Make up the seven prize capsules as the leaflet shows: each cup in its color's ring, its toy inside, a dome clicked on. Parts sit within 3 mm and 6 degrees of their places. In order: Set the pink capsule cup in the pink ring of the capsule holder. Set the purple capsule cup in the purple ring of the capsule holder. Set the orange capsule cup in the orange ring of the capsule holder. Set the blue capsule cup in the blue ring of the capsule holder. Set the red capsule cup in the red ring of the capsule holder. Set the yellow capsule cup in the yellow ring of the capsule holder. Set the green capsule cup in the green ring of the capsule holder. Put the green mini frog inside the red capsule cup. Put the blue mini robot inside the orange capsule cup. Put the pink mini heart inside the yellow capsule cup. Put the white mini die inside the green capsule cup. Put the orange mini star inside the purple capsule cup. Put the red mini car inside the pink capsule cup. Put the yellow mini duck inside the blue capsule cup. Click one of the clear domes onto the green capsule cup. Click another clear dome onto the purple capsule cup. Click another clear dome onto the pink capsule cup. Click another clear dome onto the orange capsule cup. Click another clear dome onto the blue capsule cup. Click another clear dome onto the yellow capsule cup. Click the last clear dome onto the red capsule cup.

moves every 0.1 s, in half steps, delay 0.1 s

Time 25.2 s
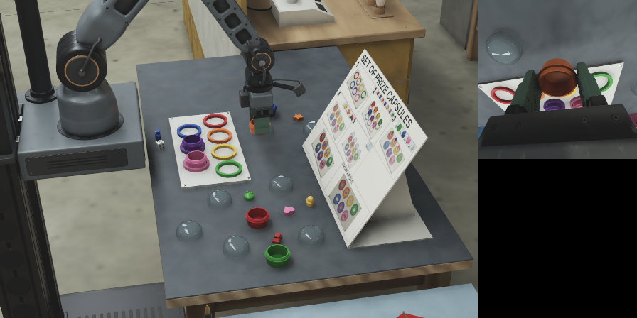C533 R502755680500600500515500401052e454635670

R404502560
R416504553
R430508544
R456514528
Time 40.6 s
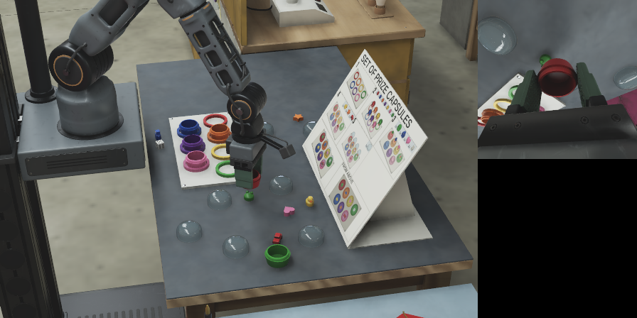C533 R498755626500600499464499407051e452634643

R473500621
R471502622
R471502622
R471500622
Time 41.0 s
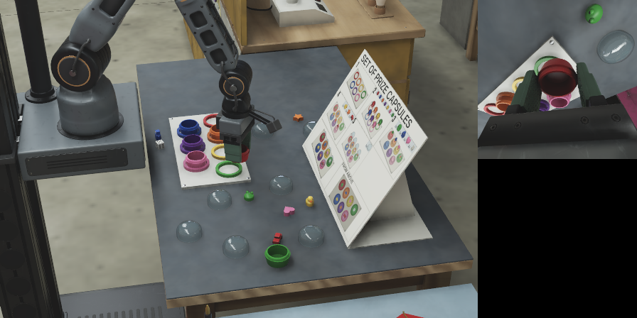C533 R492754653500600499464499407051e449630656

R473500621
R473502621
R471502622
R471500622
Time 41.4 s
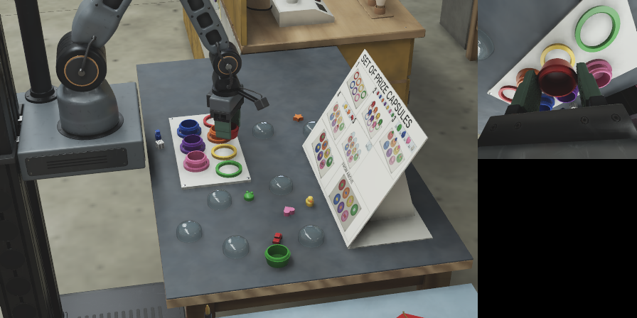C533 R486754679500600499464499407051e447629669

R471500622
R473502621
R476506609
R480510592
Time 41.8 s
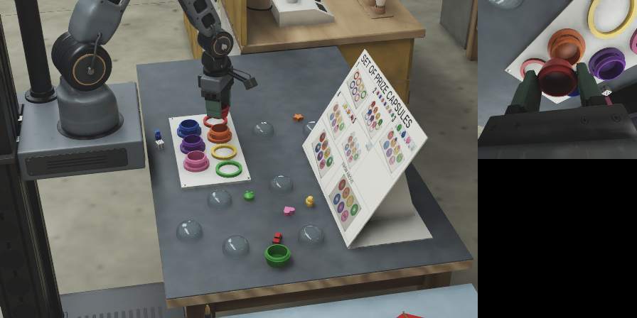C533 R480755704500600499464499407051e444631682

R486514563
R492516536
R497510517
hold
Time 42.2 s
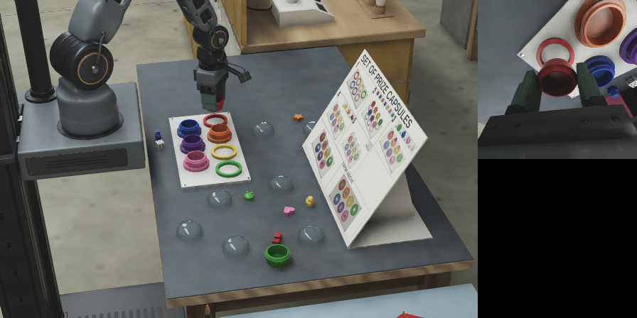C533 R478757713500600499464499407051e444633688

R503500501502500499500
R502500499
hold
R500502500
R500518500
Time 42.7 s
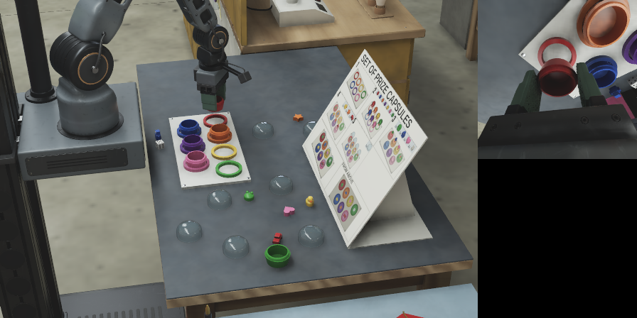C533 R478757713500600500464500407051e444633688

R502534499
R502544499
R502542499
R500532500
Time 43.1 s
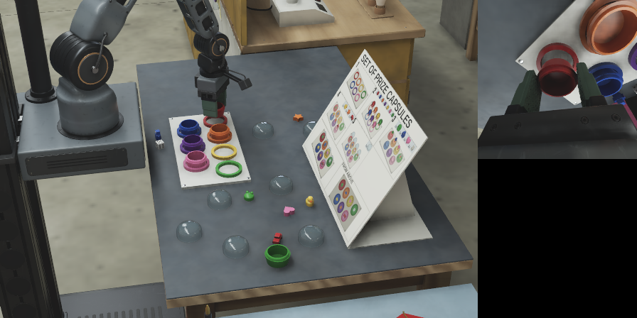C533 R478765713500600500464500407051e449639692

R500518500500500500512
R500508500
hold
R500502500
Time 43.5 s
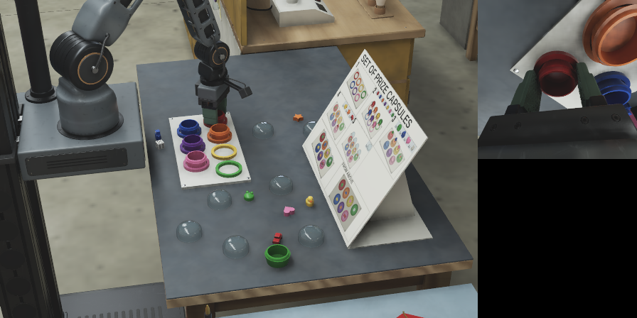C533 R478769713500600500464500407059e451640693

hold
hold
R500484500
R502464499500500500509
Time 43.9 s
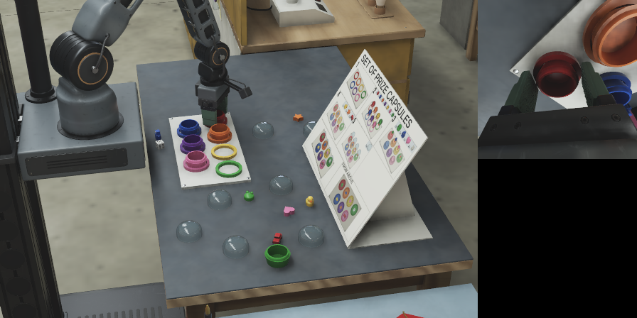C533 R478767713500600500464500407063e450640692

R510444498499500498500
R526432495498500496500
R558442494497500493500
R586462492495502489500
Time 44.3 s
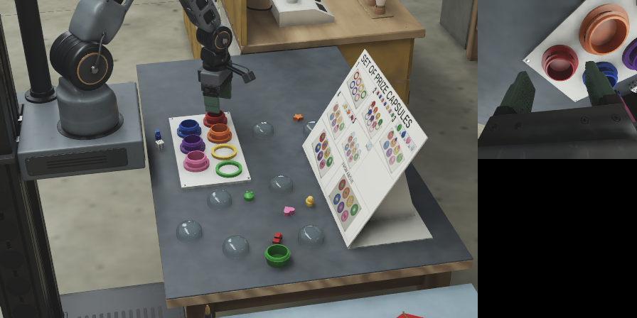C533 R485755712503600499464500407072e445633687

R607482490494502485500
R615492488495500483500
R619496487494500481500
R619498487491500480500
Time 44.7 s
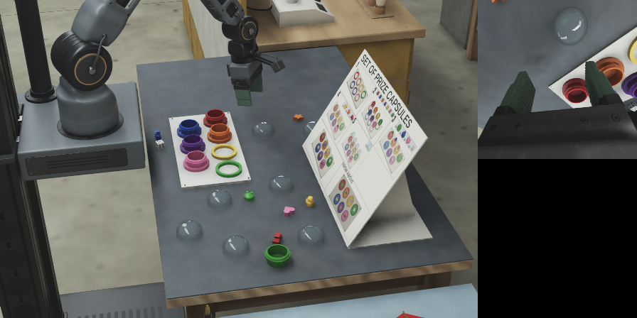C533 R509752710515599495464500407072e453638685

R621500486491500480500
R619500487493500479500
R619498487493500479500
R618498489494500481500
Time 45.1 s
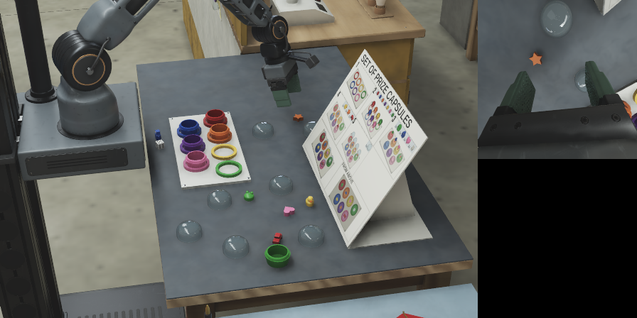C533 R534752707528595489463500407072e462648686

R620500489494500481500
R617502487495500483500
R603504490495500485500
R584508491495498489500
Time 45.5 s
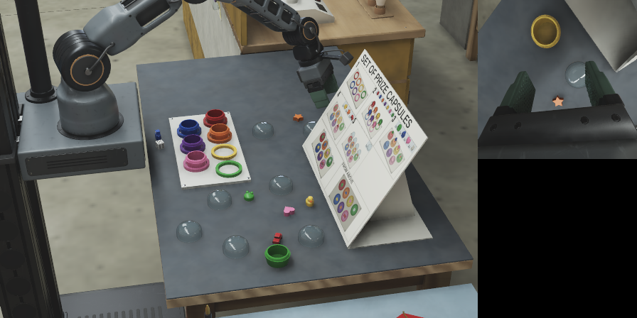C533 R559752704539591485463500407072e472662685

R555512495497498493500
R530516498
R512512501
hold
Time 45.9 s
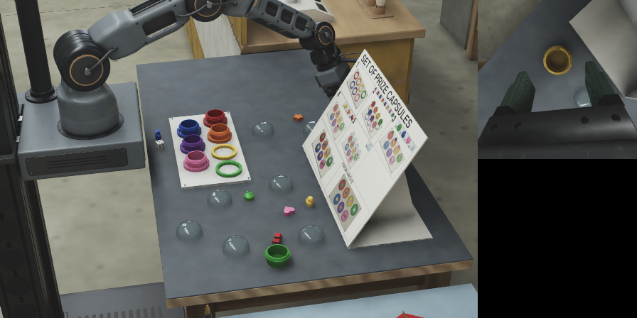C533 R567755703542589484464500407072e475670685

R500500500
hold
R502502499
R512510497
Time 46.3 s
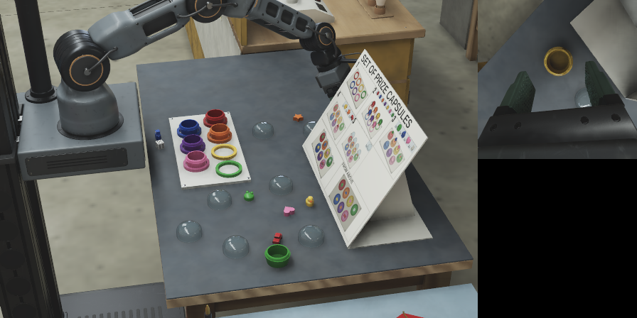C533 R567755703542589484464500407072e475670685

R521520493
R524538489
R524550489
R515550495
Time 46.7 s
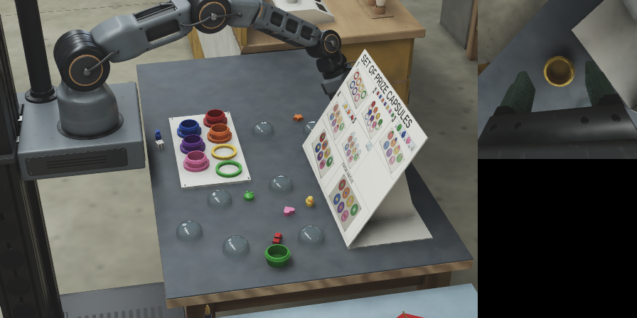C533 R572762701542589484464500407072e479680685

R504540500
R500528500499500498500
R500518500
hold
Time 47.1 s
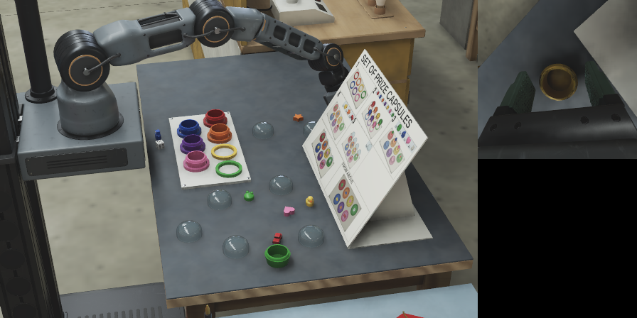C533 R572769701542589483464500407072e479686685

hold
R500500500500500500477
R500500500
hold
hold
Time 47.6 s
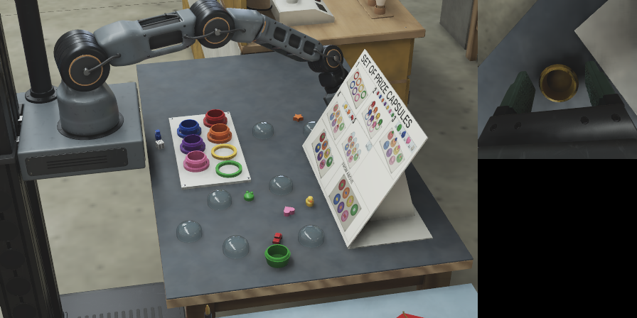C533 R572769701542589483464500407067e479686685

hold
hold
hold
hold
R495486502500502500500
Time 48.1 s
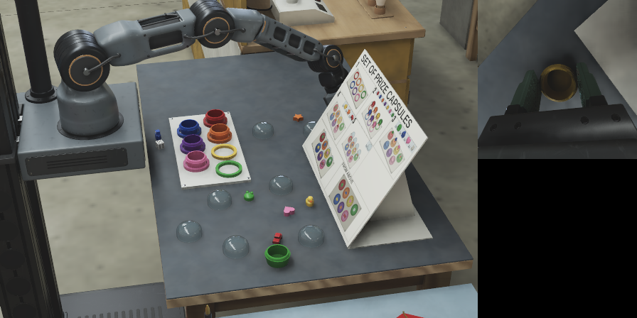C533 R572769701542589483464500407052e479686685

R485470505500506500500
R455452507500516500500
R422444502500526500500
R398452488500532500500
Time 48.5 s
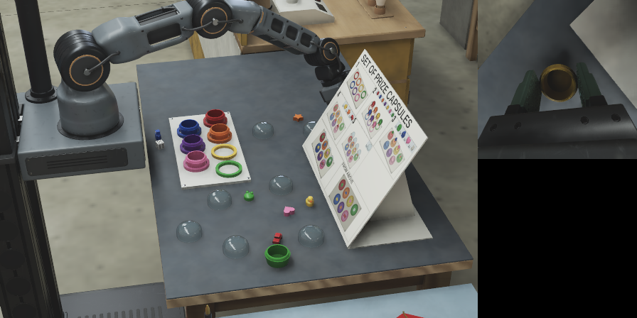C533 R566762702541589480456500410051e475671687

R384470475500538500500
R379484464501540502500
R379492459501540502500
R377496454501542502500
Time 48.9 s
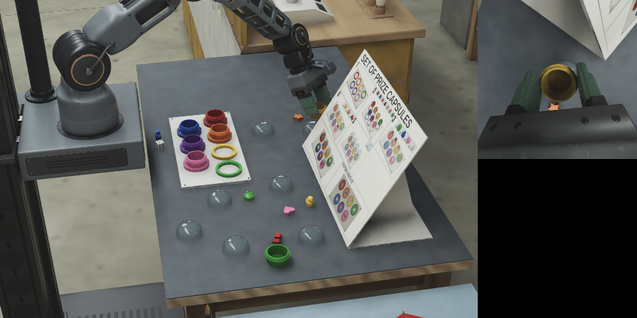C533 R541755697535589470434501425051e465651686

R379500453500540500500
R380502452498536501500
R379502453499532503500
R380502452501520502500
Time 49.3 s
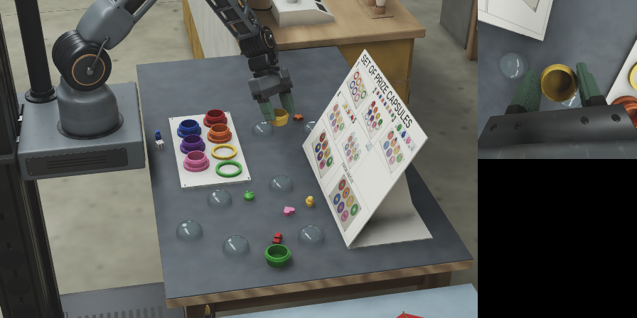C533 R515755687525589462416501446051e456640684

R384504451501510502500
R395504457
R412504465
R436504474498500501500
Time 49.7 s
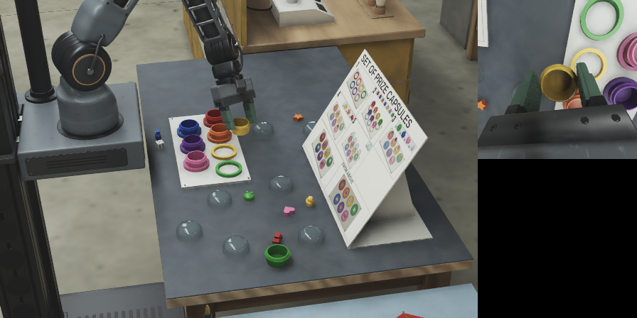C533 R491755678522589461412501452051e447633681

R460502483
R481502491
hold
hold
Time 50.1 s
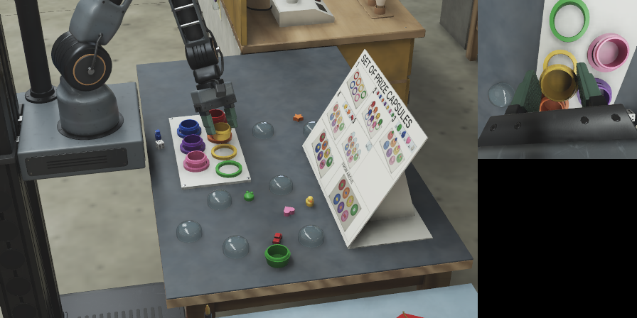C533 R484755675522589460412500452051e446631680

hold
R504508494
R508518488
R510530487
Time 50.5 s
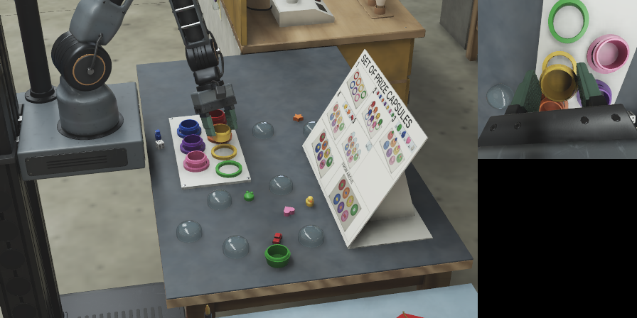C533 R485757673522589460412500452051e448633680

R507538490
R504536494
R501528497
R500518500
